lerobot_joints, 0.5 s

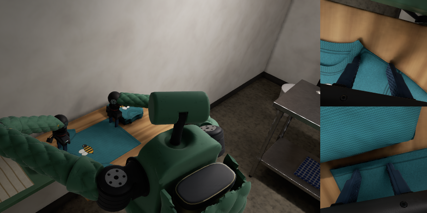R joints 64 40 -76 91 70 -87 -50, 831 -210 834, 0 0 -100, -99 -16 0, 48. L joints 97 36 -125 100 -90 59 -18, 768 174 834, 0 0 -100, 99 17 0, 50. Torso joints 724. Camera -486 617 2153, 59 -55 -59, -60 -79 13
{"right_j1.pos": 63.8, "right_j2.pos": 39.9, "right_j3.pos": -75.9, "right_j4.pos": 90.7, "right_j5.pos": 69.9, "right_j6.pos": -86.8, "right_j7.pos": -50.3, "right_grip.pos": 44, "left_j1.pos": 96.8, "left_j2.pos": 35.9, "left_j3.pos": -124.6, "left_j4.pos": 99.8, "left_j5.pos": -89.8, "left_j6.pos": 58.8, "left_j7.pos": -18.3, "left_grip.pos": 45, "t1.pos": 724.2}

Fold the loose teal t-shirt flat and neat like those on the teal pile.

{"right_j1.pos": 63.7, "right_j2.pos": 39.8, "right_j3.pos": -75.9, "right_j4.pos": 90.4, "right_j5.pos": 69.9, "right_j6.pos": -86.7, "right_j7.pos": -50.4, "right_grip.pos": 40, "left_j1.pos": 96.6, "left_j2.pos": 36.0, "left_j3.pos": -124.6, "left_j4.pos": 99.8, "left_j5.pos": -90.2, "left_j6.pos": 58.4, "left_j7.pos": -18.1, "left_grip.pos": 41, "t1.pos": 723.6}
